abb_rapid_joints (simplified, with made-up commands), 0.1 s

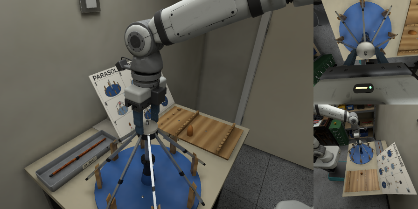R joints -12 10 105 0 65 6, 510 96 227, 0 -1 -100, 11 -99 1, 57. Torso joints 347. Base. Camera 208 404 537, 57 -65 -50, -75 -66 1
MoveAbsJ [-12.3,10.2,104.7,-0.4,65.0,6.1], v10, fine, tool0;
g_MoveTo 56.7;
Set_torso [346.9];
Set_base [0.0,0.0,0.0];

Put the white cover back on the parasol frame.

g_MoveTo 71.7;
Set_base [0.1,0.0,0.0];
